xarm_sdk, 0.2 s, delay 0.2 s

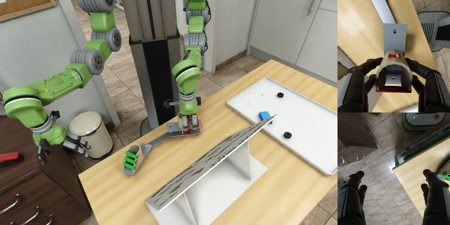R 549 -365 125, 0 0 -100, 0 100 0, 126, tips 18 -74 147, 18 74 147, -18 74 147, -18 -74 147. L 440 94 67, 0 1 -100, -100 4 0, 40, tips 18 28 146, 18 -28 146, -18 -28 146, -18 28 146. Base. Camera 988 15 713, -69 0 -72, 11 99 -10
right.set_servo_cartesian([549.5, -364.8, 125.0, 180.0, -0.1, 180.0])
right.set_gripper_position(850)
right.move_thumb(18.4, -73.8, 146.7)
right.move_index(18.4, 73.7, 146.7)
right.move_middle(-18.4, 73.7, 146.7)
right.move_ring(-18.4, -73.7, 146.7)
left.set_servo_cartesian([440.4, 94.1, 67.1, 179.7, 0.3, -92.6])
left.set_gripper_position(272)
left.move_thumb(18.4, 28.4, 146.0)
left.move_index(18.4, -28.0, 145.8)
left.move_middle(-18.4, -28.2, 145.7)
left.move_ring(-18.4, 28.1, 146.0)
base.move(0.0, 0.0, 0.0)

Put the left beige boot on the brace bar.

right.set_servo_cartesian([549.8, -364.8, 124.8, 180.0, -0.1, 180.0])
left.set_servo_cartesian([441.2, 94.9, 56.8, 180.0, 0.3, -92.6])
left.set_gripper_position(170)
left.move_thumb(18.4, 13.8, 141.9)
left.move_index(18.4, -6.3, 139.2)
left.move_middle(-18.4, -6.6, 139.6)
left.move_ring(-18.4, 6.1, 139.0)
